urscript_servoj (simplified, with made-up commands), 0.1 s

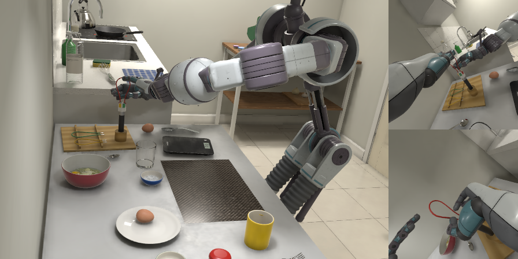R joints 36 51 -33 109 -5 -5 149, 731 -179 212, 38 93 0, 92 -38 -10, 11, tips 24 35 133, 26 79 135, 9 55 81. L joints 118 46 -118 113 19 -2 66, 674 -22 227, 21 -43 -88, -37 80 -48, 35, tips 73 -128 92, 38 -177 119, 6 -190 125. Torso joints 482. Base. Camera 853 1610 808, -23 -90 -37, -97 20 11
right: servoj([0.6301, 0.8889, -0.5711, 1.9022, -0.0882, -0.0916, 2.6042])
right: rq_move(231)
right: set_thumb([0.024, 0.035, 0.133])
right: set_index([0.026, 0.079, 0.135])
right: set_middle([0.009, 0.055, 0.081])
left: servoj([2.0678, 0.7994, -2.0583, 1.9683, 0.3242, -0.0426, 1.1560])
left: rq_move(179)
left: set_thumb([0.073, -0.128, 0.092])
left: set_index([0.038, -0.177, 0.119])
left: set_middle([0.006, -0.190, 0.125])
set_torso([0.482])
set_base([0.000, 0.000, 0.0000])

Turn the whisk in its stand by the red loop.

right: servoj([0.6737, 0.9241, -0.6214, 1.8771, -0.0642, -0.0367, 2.6172])
right: rq_move(239)
right: set_thumb([0.025, 0.038, 0.132])
right: set_index([0.026, 0.077, 0.134])
right: set_middle([0.009, 0.054, 0.082])
left: servoj([2.0676, 0.7982, -2.0584, 1.9665, 0.3247, -0.0419, 1.1565])
left: set_index([0.038, -0.177, 0.120])
left: set_middle([0.006, -0.189, 0.126])
